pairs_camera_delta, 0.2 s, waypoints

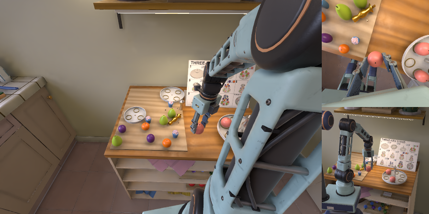R 178 92 634, -1 74 67, 85 -35 39, 49. Base. Camera 621, 0 -74 -67

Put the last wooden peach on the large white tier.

position x=+45 y=-29 z=+0 rotation rx=+0.0 ry=+10.6 rz=+9.2 grip=-8
